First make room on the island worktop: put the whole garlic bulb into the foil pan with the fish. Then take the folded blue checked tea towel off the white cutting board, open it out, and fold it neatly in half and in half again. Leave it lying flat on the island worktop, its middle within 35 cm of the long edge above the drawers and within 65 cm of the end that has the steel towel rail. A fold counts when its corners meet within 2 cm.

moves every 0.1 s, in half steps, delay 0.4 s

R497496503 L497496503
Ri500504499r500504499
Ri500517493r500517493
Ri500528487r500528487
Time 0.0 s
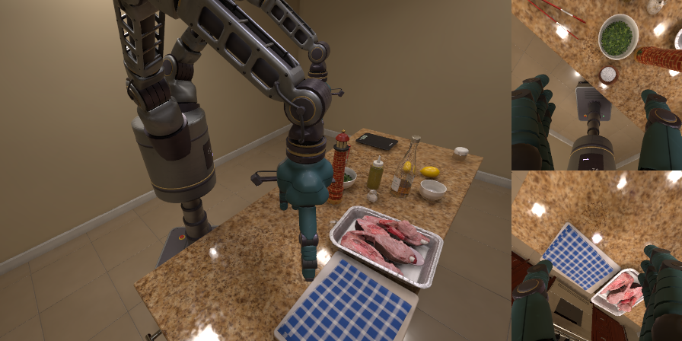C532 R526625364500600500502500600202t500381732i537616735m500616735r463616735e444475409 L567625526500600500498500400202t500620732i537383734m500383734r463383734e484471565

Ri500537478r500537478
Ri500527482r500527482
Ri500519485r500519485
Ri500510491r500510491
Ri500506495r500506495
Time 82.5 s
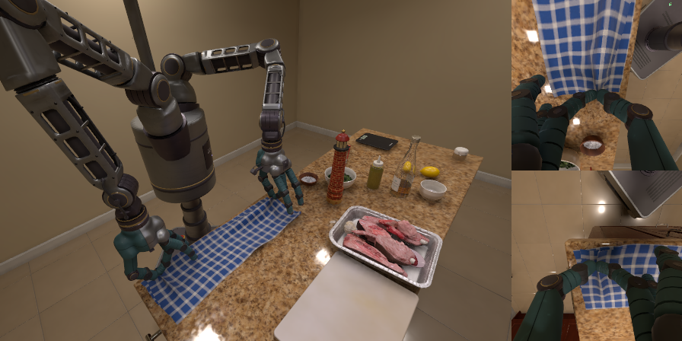C532 R406682382501600500572500570000t500485730i537634728m500507730r463624732e382486390 L513673469500600500430500572000t500513732i537376732m500490736r463376732e518541572

Rt500504500
R499498502t500503499i500501499m500495498r500501499
Rt500509496i500493506m500485493r500493506
Rt500505498i500490508m500491496r500490508
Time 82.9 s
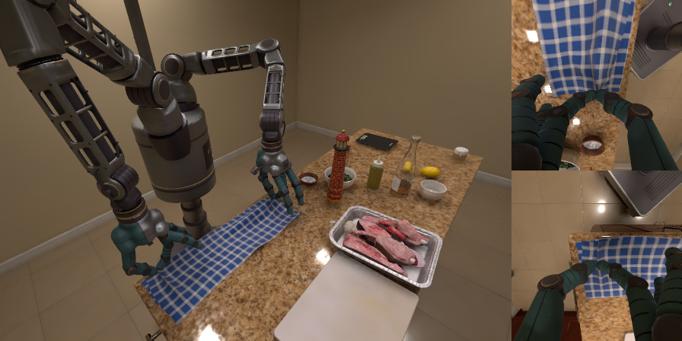C532 R408674380500600500572500570000t500484731i537657713m500511734r463656713e386478395 L513673469500600500430500572000t500513732i537376732m500490736r463376732e518541572

R497498503t500501500m500496499
R496500505t500496500i500498502m500502500r500498502
R494504508t500487500i500506496m500513500r500506496
R494506511t500486499i500509493m500520500r500509493
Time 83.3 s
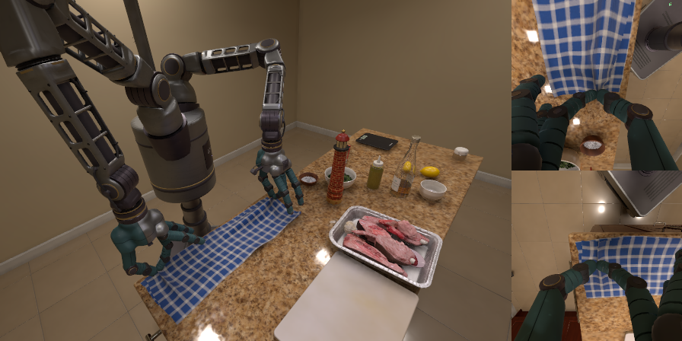C532 R408674380500600500572500570000t500486731i537662708m500510734r463662708e386479395 L513673469500600500430500572000t500513732i537376732m500490736r463376732e518541572

R494508511t500484500i500507494r500507494
R492508509t500490500
R491508511
R494510511
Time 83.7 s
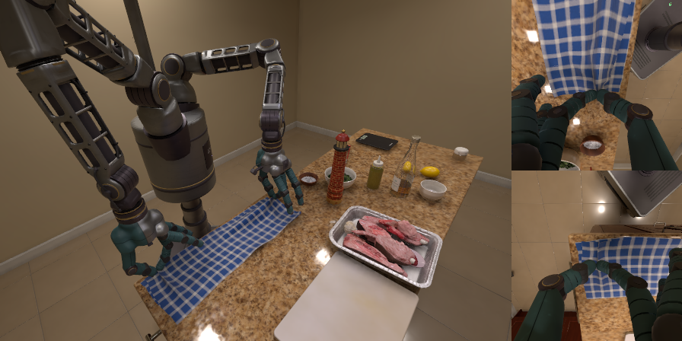C532 R407675380500600500572500570002t500482732i537657713m500513734r463657713e386479394 L513673469500600500430500572000t500513732i537376732m500490736r463376732e518540572

R495512509r500503497
R496514505
R497516503
R497518503
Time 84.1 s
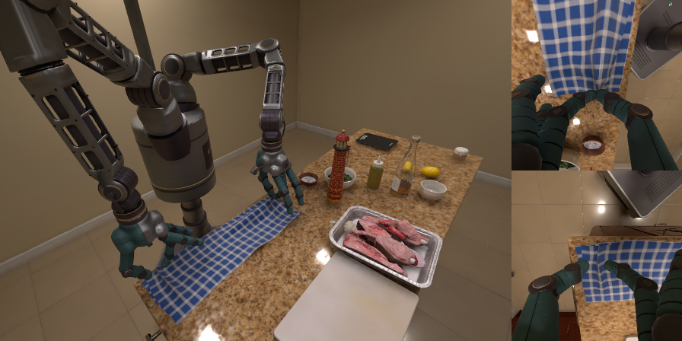C532 R406677382500600500572500570034t500467731i537663708m500530735r463662709e387481393 L513673469500600500430500572000t500513732i537376732m500490736r463376732e518540572

R497516503
R497514503
R497512503
hold
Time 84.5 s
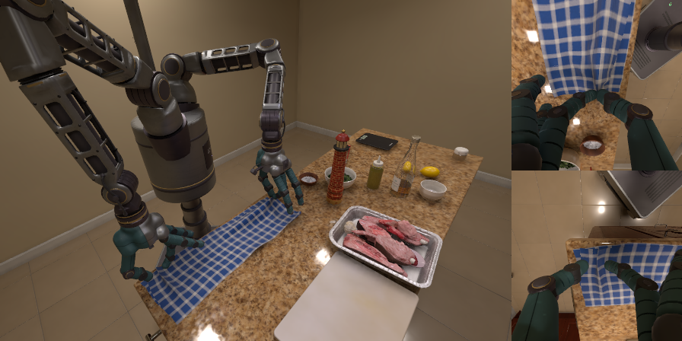C532 R406681383500600500572500570035t500467731i537663708m500530735r463662709e385484391 L513673469500600500430500572000t500513732i537376732m500490736r463376732e518540572

hold
Rt500500501
hold
Rt500501501m500498500r500503497
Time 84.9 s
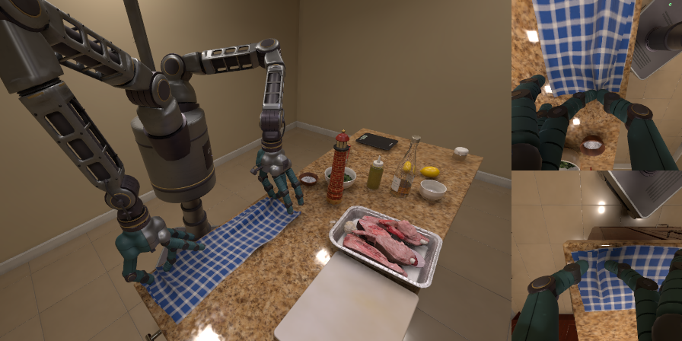C532 R406685383500600500572500570035t500467731i537663708m500530734r463662709e382489388 L513673469500600500430500572000t500513732i537376732m500490736r463376732e518541572

Rt500504500m500495500
R499500504t500505500
Rt500505500m500495500
Rt500504500m500495500
Rt500504500m500495500
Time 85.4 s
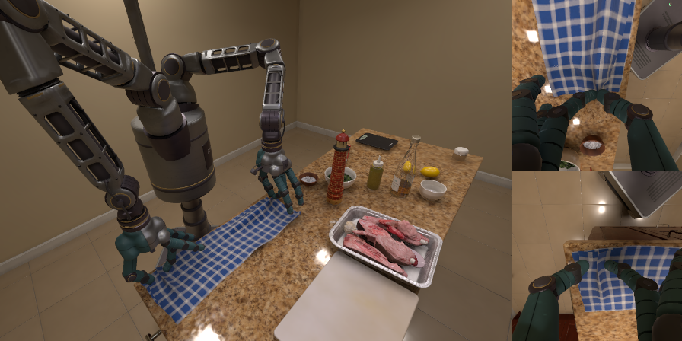C532 R405685383500600500572500570033t500468732i537663708m500529734r463661710e382489388 L513673469500600500430500572000t500513732i537376732m500490736r463376732e518541572

Rt500504500m500495500
Rt500504500m500495500
Rt500504500m500495500
Rt500504501m500495500
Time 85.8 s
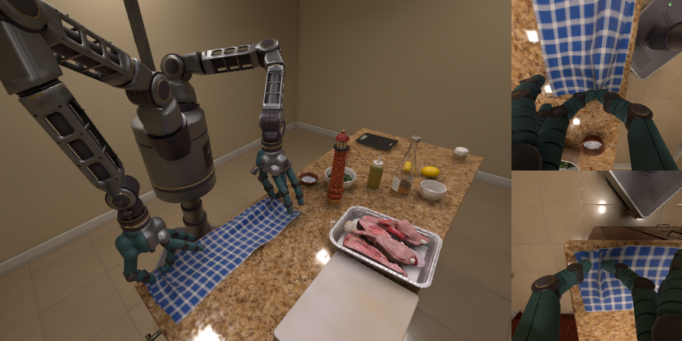C532 R405685383500600499572501570022t500473732i537663708m500524735r463660710e381489388 L513673469500600500430500572000t500513732i537376732m500490736r463376732e518541572

Rt500504501m500495500
Rt500504501m500494500
Rt500505500m500494500
Rt500505500m500494500
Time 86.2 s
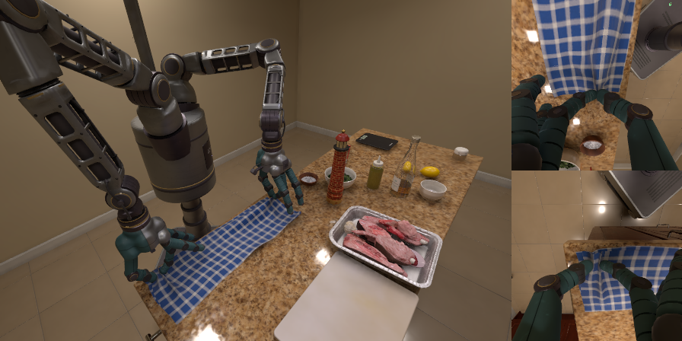C532 R405685383500600499572500570013t500478731i537663708m500518735r463660710e381489388 L513673469500600500430500572000t500513732i537376732m500490736r463376732e518541572

Rt500505500m500494500
Rt500501500m500497499
Rt500508497i500499501m500487494r500501498
Rt500514494i500494505m500477489r500497503
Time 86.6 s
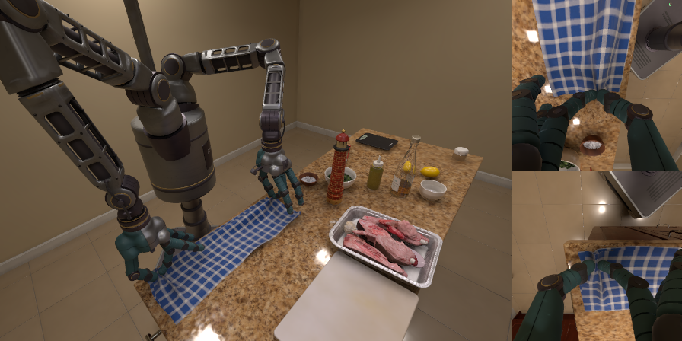C532 R405685383500600499572501570002t500483732i537663708m500513735r463660710e381489388 L513673469500600500430500572000t500513732i537376732m500490736r463376732e518541572

Rt500519491i500489509m500470485r500492506
Ri500488509r500491507
Ri500490508r500490507
Ri500490507r500489507
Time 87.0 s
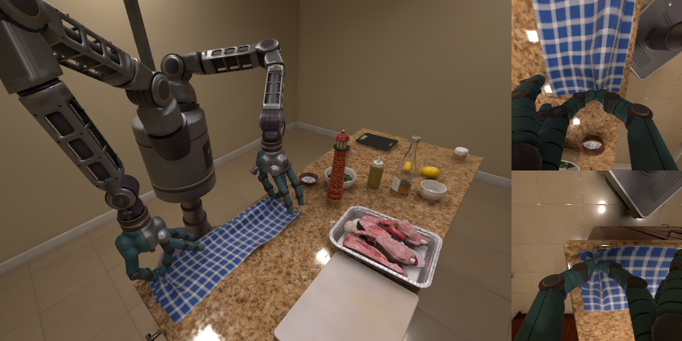C532 R405684383500600499572500570000t500484732i537662708m500512736r463658712e381489388 L513673469500600500430500572000t500513732i537376732m500490736r463376732e518541572

Ri500489507r500490507
Ri500493505r500489507
Ri500492505r500491505
Ri500493504r500496502
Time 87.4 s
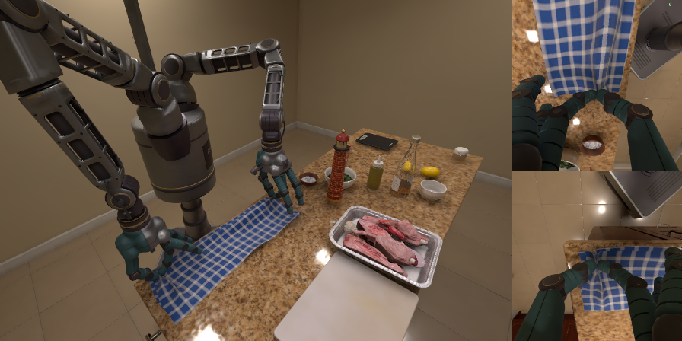C532 R405685383500600499572500570000t500484732i537650719m500512735r463647720e381489388 L513673469500600500430500572000t500513732i537376732m500490736r463376732e518541572

R500492503i500499501r500497501
R503480500i500498501r500496502
R507460495i500499500r500495502
R508444491i500503498r500495502e530452529
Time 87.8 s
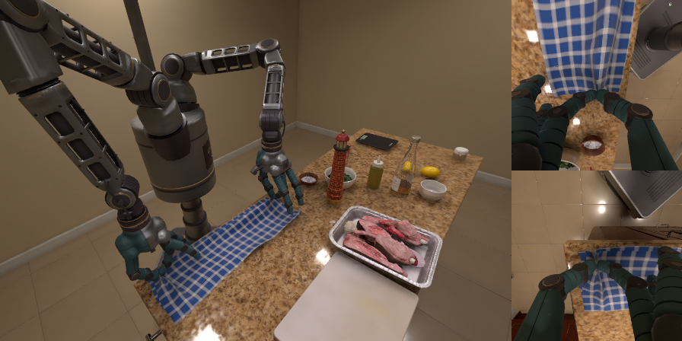C532 R405685383500600499572500570000t500484732i537638726m500512735r463634728e381489388 L513673469500600500430500572000t500513732i537376732m500490736r463376732e518541572

R509446492r500496502e506462528
R505462497r500495502e499478517
R501480498e499492507
Re498502499
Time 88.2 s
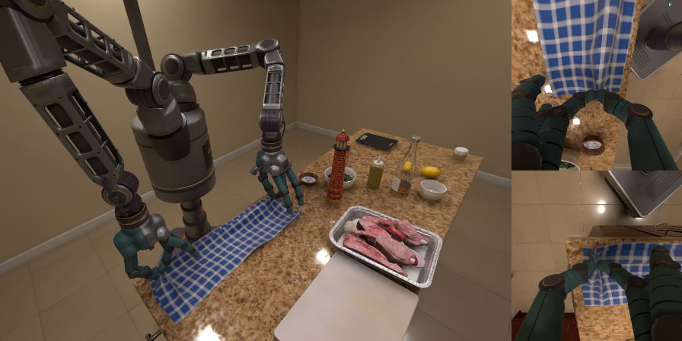C532 R407679381501600499572500570000t500484732i537630732m500512735r463630730e386484391 L513673469500600500430500572000t500513732i537376732m500490736r463376732e518541572

hold
hold
hold
R499496504
